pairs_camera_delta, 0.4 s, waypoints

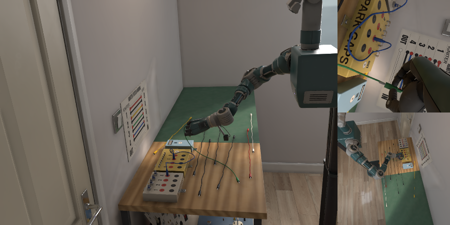R 101 106 1752, -51 22 83, -79 27 -56, 0, tips 18 35 106, 19 55 108, 7 45 63, -11 43 56, -22 42 51. Base. Camera 851, -8 -94 -34

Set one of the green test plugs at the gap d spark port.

position x=-72 y=+34 z=-27 rotation rx=+8.1 ry=+19.2 rz=+12.0 thumb thumb_x=+1 thumb_y=+8 thumb_z=-4 index index_x=+2 index_y=-8 index_z=-4 middle middle_x=+0 middle_y=+0 middle_z=+0 ring ring_x=+1 ring_y=+0 ring_z=+0 little little_x=+1 little_y=+0 little_z=+0 | base forward=+0 left=+0 turn_left=+0.0
